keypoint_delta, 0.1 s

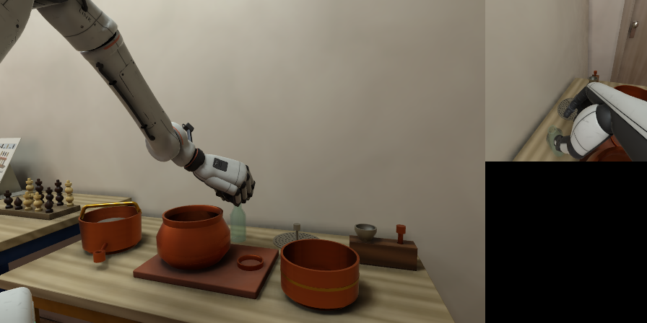R -26 210 889, 12 75 65, 99 -1 -17, 28, tips 21 31 177, 22 101 178, 9 61 105, -14 57 94, -30 56 85. Camera 371, 0 12 99, 100 2 0

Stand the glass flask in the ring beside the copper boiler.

R500500500504500499496500501t500500500i499500500m500500499r500500500l500500500
